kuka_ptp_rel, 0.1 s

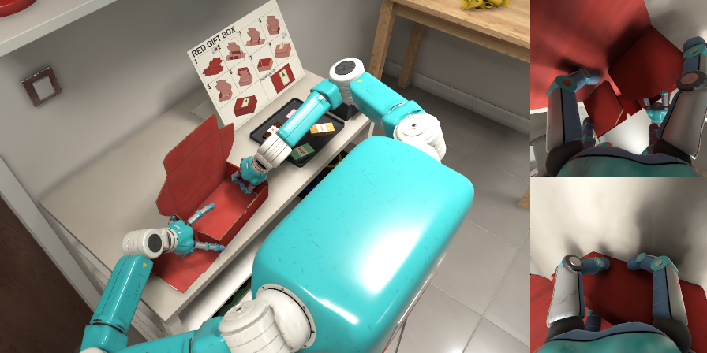R joints 71 46 -85 118 42 -69 -45, 453 -118 901, 49 14 -86, -72 62 -30, 21, tips 0 -25 120, 24 0 119, 0 9 116, -7 0 118. L joints 44 52 -54 110 -89 50 53, 407 95 922, 3 -73 -69, 100 4 0, 126, tips 0 92 111, 41 0 121, 0 -74 124, -84 0 117. Torso joints 483. Base. Camera -148 447 1901, 43 -48 -76, -76 -65 -2

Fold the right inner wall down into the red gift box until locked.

R: PTP_REL {A1 -0.01, A2 -0.01, A3 -0.01, A4 -0.20, A5 0.03, A6 0.16, A7 -0.13}
R: GRIP(19.7)
